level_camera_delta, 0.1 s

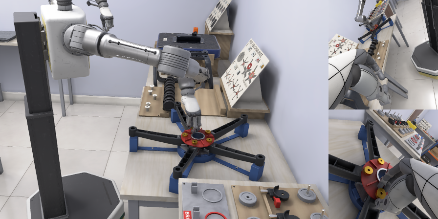R 160 747 1279, 0 100 0, 23 0 -97, 24, tips 15 30 134, 26 69 135, 6 70 135, -11 43 71. L -361 528 2119, 0 100 0, -54 0 84, 4, tips 17 -36 122, 19 -66 124, 7 -47 80, -11 -43 71. Base. Camera 1620, 2 46 89, 100 -4 0

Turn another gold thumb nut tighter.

R501501499500500500480t501505500i500495500m500493500r500500500 L500500500500500500499t500500500i500500500m500500500r500500500 B500500500
